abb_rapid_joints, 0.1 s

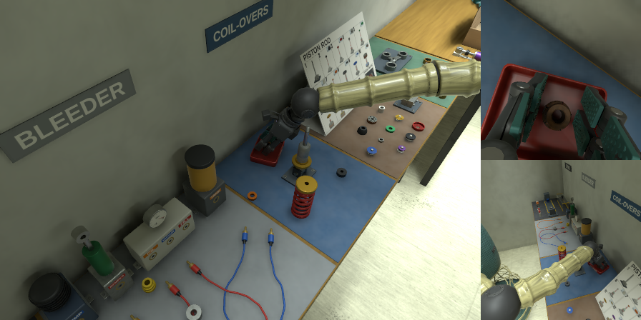R joints 112 44 58 91 -85 -46 -157, 925 -241 32, 45 19 -87, 40 -92 0, 43. Torso joints 484. Camera 429 372 818, 48 -47 -74, -71 -70 -1
MoveAbsJ [112.0,43.7,57.7,90.9,-85.4,-46.3,-157.2], vmax, fine, tool0;
g_MoveTo 42.8;
Set_torso [484.3];

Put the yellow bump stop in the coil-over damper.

! wait
